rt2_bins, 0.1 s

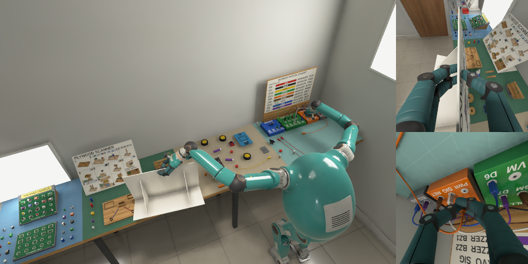R 660 -489 905, 46 -30 -84, 41 91 -9, 0, tips 0 -7 144, 12 -4 141, -12 12 148. L 287 850 1216, 15 77 -62, 98 -18 2, 0, tips 0 5 145, 12 -11 145, -12 -6 145. Base. Camera -690 878 2305, 73 -20 -66, -33 -94 -8

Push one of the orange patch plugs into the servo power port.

0 128 128 128 128 128 128 255 128 126 130 128 130 129 128 130 129 128 128 128 128 128 128 255 128 128 128 128 128 128 128 128 128 128 128 128
